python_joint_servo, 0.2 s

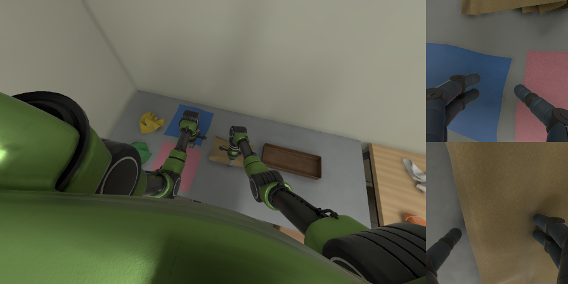R joints -29 21 47 16 -105 24, 429 5 824, 1 0 -100, 100 7 1, 95, tips 0 -57 146, 12 55 147, -12 56 147. L joints 5 1 87 -2 -112 -5, 461 254 887, 27 0 -96, -96 0 -27, 45, tips 0 32 146, 12 -30 147, -12 -31 147. Torso joints 802. Base. Head 18 66. Camera 91 19 1784, 39 13 -91, 30 -95 0
right.servo_j([-0.506, 0.371, 0.827, 0.279, -1.832, 0.420])
right.gripper.move(0.095)
right.move_thumb(0.000, -0.057, 0.146)
right.move_index(0.012, 0.055, 0.147)
right.move_middle(-0.012, 0.056, 0.147)
left.servo_j([0.084, 0.022, 1.519, -0.037, -1.961, -0.091])
left.gripper.move(0.045)
left.move_thumb(0.000, 0.032, 0.146)
left.move_index(0.012, -0.030, 0.147)
left.move_middle(-0.012, -0.031, 0.147)
torso.move(0.802)
base.move(0.000, 0.000, 0.000)
head.move(0.310, 1.145)

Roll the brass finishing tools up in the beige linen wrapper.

right.servo_j([-0.506, 0.381, 0.799, 0.278, -1.816, 0.415])
right.gripper.move(0.096)
right.move_index(0.012, 0.056, 0.147)
left.move_thumb(0.000, 0.031, 0.145)
